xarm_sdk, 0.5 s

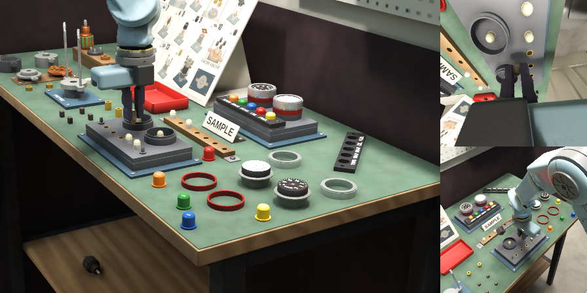R 488 -20 76, 0 0 -100, -100 1 0, 10. Camera -80 -1145 496, 52 78 -36, 84 -55 3
arm.set_servo_cartesian([487.7, -19.7, 75.5, -179.8, -0.2, -90.5])
arm.set_gripper_position(122)

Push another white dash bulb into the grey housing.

arm.set_servo_cartesian([462.6, -19.9, 61.0, -180.1, -0.2, -90.6])
arm.set_gripper_position(0)
